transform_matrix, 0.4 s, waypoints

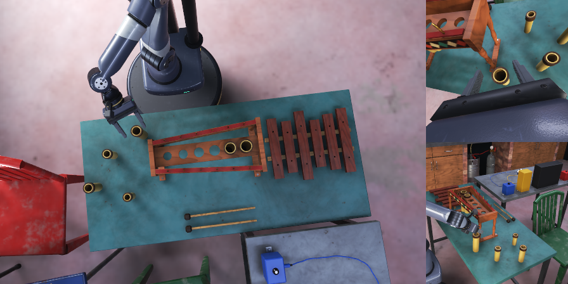R 379 -111 169, 67 26 -69, 36 -93 0, 69. Base. Camera 587 160 1306, -11 2 -99, 13 99 0
matrix: 0.649 0.359 0.671 0.379 0.248 -0.933 0.260 -0.111 0.719 -0.002 -0.695 0.169; gripper: 0.069
base: 0.000 0.000 0.000

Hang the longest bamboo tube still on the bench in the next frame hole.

matrix: 0.650 0.360 0.670 0.380 0.248 -0.933 0.261 -0.111 0.719 -0.003 -0.695 0.133
base: 0.000 0.000 0.001
